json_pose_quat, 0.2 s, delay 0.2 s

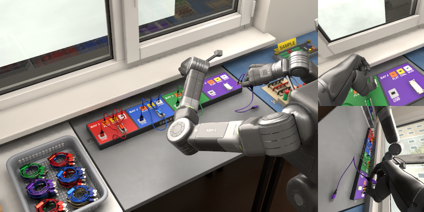R 426 -56 162, 57 -16 -80, 35 93 6, 2, tips 17 34 106, 19 58 108, 7 45 63, -10 42 56, -22 42 51. L 639 42 106, 12 -41 -90, -99 1 -14, 6, tips 17 -32 106, 18 -63 108, 6 -44 74, -10 -40 66, -21 -39 60. Base. Camera -456 890 1160, 64 -39 -67, -52 -86 0
{"right": {"position": [0.426, -0.056, 0.162], "rotation": [0.313, 0.179, 0.932, -0.027], "gripper": 0.002, "thumb": [0.017, 0.034, 0.106], "index": [0.019, 0.058, 0.108], "middle": [0.007, 0.045, 0.063], "ring": [-0.010, 0.042, 0.056], "little": [-0.022, 0.042, 0.051]}, "left": {"position": [0.639, 0.042, 0.106], "rotation": [0.100, 0.675, -0.704, 0.195], "gripper": 0.006, "thumb": [0.017, -0.032, 0.106], "index": [0.018, -0.063, 0.108], "middle": [0.006, -0.044, 0.074], "ring": [-0.010, -0.040, 0.066], "little": [-0.021, -0.039, 0.060]}, "base": [0.000, 0.000, 0.000]}

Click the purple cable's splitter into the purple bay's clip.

{"right": {"position": [0.483, -0.077, 0.171], "rotation": [0.415, 0.018, 0.910, -0.002], "gripper": 0.000, "thumb": [0.019, 0.041, 0.102], "index": [0.020, 0.050, 0.104], "ring": [-0.010, 0.043, 0.056], "little": [-0.021, 0.041, 0.052]}, "left": {"position": [0.639, 0.042, 0.107], "ring": [-0.010, -0.040, 0.065]}}
